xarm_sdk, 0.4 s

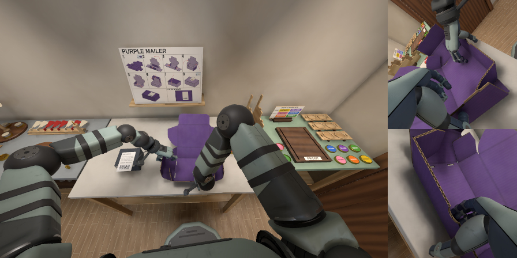R 372 -53 20, -16 -2 -99, 98 14 -16, 65, tips 13 2 105, 17 79 105, 3 80 104, -10 75 102. L 466 92 111, 1 7 -100, 3 100 7, 31, tips 13 -7 92, 13 -65 91, 5 -36 62, -8 -34 55. Base. Camera 131 -7 725, 66 -8 -75, -11 -99 0
right.set_servo_cartesian([372.1, -53.4, 20.4, -170.9, -0.1, 98.0])
right.set_gripper_position(680)
right.move_thumb(12.7, 2.4, 105.2)
right.move_index(17.1, 78.9, 104.9)
right.move_middle(2.9, 80.2, 104.2)
right.move_ring(-10.0, 74.8, 102.4)
left.set_servo_cartesian([466.1, 92.1, 111.1, 176.2, 0.7, 178.1])
left.set_gripper_position(327)
left.move_thumb(12.8, -7.1, 92.4)
left.move_index(13.4, -65.3, 91.4)
left.move_middle(5.4, -36.1, 62.1)
left.move_ring(-8.2, -33.7, 55.2)
base.move(0.0, 0.0, 0.0)

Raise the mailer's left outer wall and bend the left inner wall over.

right.set_servo_cartesian([365.4, -54.7, 11.7, -168.3, -0.1, 98.1])
right.set_gripper_position(736)
right.move_thumb(12.6, -2.0, 104.7)
right.move_index(18.1, 81.0, 105.8)
right.move_middle(2.9, 81.2, 105.3)
right.move_ring(-10.0, 81.9, 102.4)
left.set_servo_cartesian([466.9, 93.5, 131.4, 176.3, 0.7, 178.1])
left.set_gripper_position(298)
left.move_thumb(12.8, -9.7, 91.3)
left.move_index(13.2, -65.8, 91.4)
left.move_middle(5.4, -36.1, 62.7)
left.move_ring(-8.2, -33.7, 55.4)
base.move(-0.1, 0.0, 0.0)
